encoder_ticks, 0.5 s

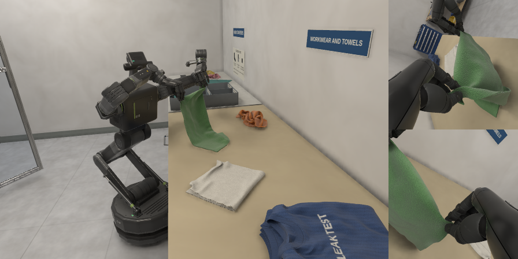R joints 127 22 -74 122 70 -88 79, 420 40 1077, 29 12 -95, 87 37 31, 0, tips 16 40 124, 22 53 127, 3 49 125, -13 47 122, -28 49 109. L joints 124 74 -67 112 120 -79 -29, 415 257 1104, 36 -4 -93, -28 95 -15, 0, tips 20 -43 123, 23 -58 128, 2 -48 126, -12 -47 122, -28 -49 109. Torso joints 166. Base. Camera 1379 -1018 1458, -59 71 -37, 78 62 -6
3498,2302,1208,3431,2848,1044,2947,0,16,40,124,22,53,127,3,49,125,-13,47,122,-28,49,109,3456,2887,1287,3326,3414,1154,1719,0,20,-43,123,23,-58,128,2,-48,126,-12,-47,122,-28,-49,109,166,0,0,2048

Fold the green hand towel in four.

3523,2308,1207,3313,2786,1096,2861,0,20,73,107,18,29,116,5,40,120,-13,47,122,-28,49,109,3476,2776,1322,3185,3351,1129,1497,0,19,-74,107,19,-30,115,4,-39,121,-12,-47,122,-28,-49,109,165,0,0,2048
